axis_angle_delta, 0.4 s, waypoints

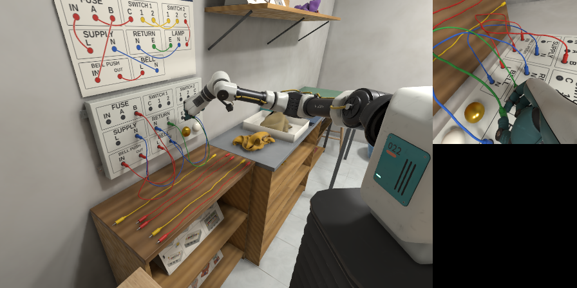R 502 -628 1056, 32 -68 -66, 76 60 -26, 2, tips 17 34 106, 18 57 109, 7 45 63, -10 43 57, -22 42 51. Base. Camera 423 307 1404, -4 -88 -47, -100 4 0

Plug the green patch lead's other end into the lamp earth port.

position: 1.0 -2.3 -2.1; rotation: -0.06 0.00 1.00 11.6; gripper: 0.0; thumb: 0.0 0.6 -0.3; index: 0.1 -0.7 -0.4; middle: 0.0 0.0 0.0; ring: 0.0 0.0 -0.1; little: 0.0 0.0 0.0
base: 0.0 0.0 0.0
